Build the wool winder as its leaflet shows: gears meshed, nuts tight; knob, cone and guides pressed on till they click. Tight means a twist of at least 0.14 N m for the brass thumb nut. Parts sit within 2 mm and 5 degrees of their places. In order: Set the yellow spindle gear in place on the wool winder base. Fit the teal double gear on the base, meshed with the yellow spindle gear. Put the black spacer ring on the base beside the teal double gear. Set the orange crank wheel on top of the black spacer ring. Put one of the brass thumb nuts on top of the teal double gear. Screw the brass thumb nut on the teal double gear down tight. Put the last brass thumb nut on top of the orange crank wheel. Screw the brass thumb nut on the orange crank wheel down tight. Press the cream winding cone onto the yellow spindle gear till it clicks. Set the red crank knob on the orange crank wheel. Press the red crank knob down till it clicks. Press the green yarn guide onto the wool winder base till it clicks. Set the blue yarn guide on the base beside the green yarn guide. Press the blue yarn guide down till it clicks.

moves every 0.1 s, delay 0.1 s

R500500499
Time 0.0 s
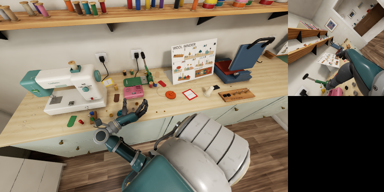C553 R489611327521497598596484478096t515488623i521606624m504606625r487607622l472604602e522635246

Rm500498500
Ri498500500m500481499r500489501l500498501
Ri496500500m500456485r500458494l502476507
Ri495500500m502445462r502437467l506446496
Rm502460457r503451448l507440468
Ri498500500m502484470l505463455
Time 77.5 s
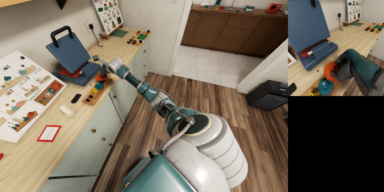C553 R425622391436577493487499599010t516528624i515562626m507545563r490543556l478542551e524610323

R500502498
hold
hold
hold
R500502499
R500505499
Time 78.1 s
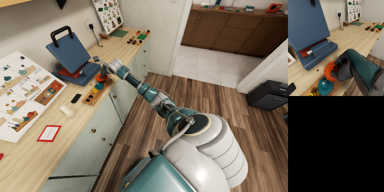C553 R425623391436577493487499599010t516528624i515562626m507545563r490543556l478542551e524610322

R500505498
R499502498t500511498
R500500498
R501500498
R502500499
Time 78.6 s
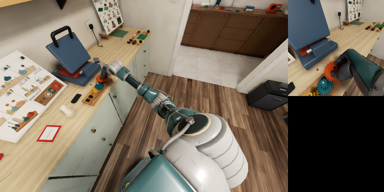C553 R425625390436577493487499599010t515528625i515562626m507545563r490543556l478542551e524611322

R502500500
R500500500
R498500500
R499500499
hold
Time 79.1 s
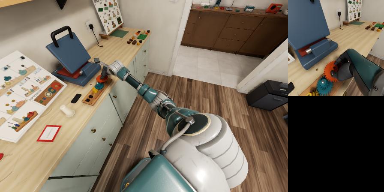C553 R425625391436577492487499599011t516528625i515562626m507545563r490543556l478542551e524611322

Ri501491498
hold
R500499498
hold
R500500499
R500502499
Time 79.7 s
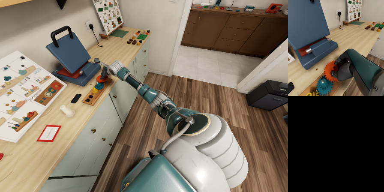C553 R425625391436577493487499599010t516528625i515562626m507545563r490543556l478542551e524611322

R500504499
R500505499
R500506499
R500507499t500512497i502489497
R500507499t500511497i502490497
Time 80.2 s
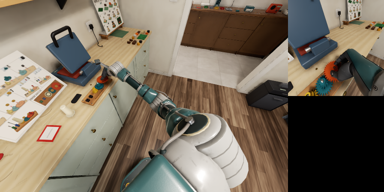C553 R425628391436577492487499599010t516528625i515562626m507545563r490543556l478542551e524612321

R500506499t500512497i502489497
R500505499t500511497i501490497
hold
Rt500512497
Rt500514496i502488496
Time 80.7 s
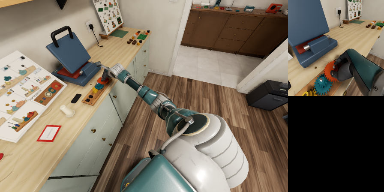C553 R425630391436577493487499599010t516528625i515562626m507545563r490543556l478542551e524612321

Rt500516495i502486495
Rt500513496i502488496
R500499499t500504499i501496499
R500498498t500499500i500501500
Rt500499500i500502500
R500498498t500498500i499502500
Rt500498500i499502500
R500497499t500495500i500506500m500500502r500499501l500499501
R502491499t500494500i500509500r500499502
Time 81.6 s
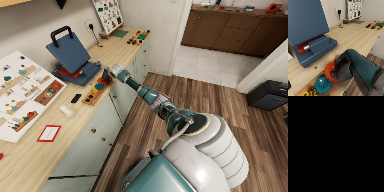C553 R425630391436577493487499599015t516525624i515565626m507545563r490543556l478542551e524612320

R505484499500500499500t499500500i500503500m500499507r500498506l501498505
R509481499500501497500t499497500i500505500m500500506r500499504l501499504
R512482499500503495500m500500506r500499506
R519488498500505493500t500498500m500501503r500499505l501499503
R525494496499506490500m500499504e513495506
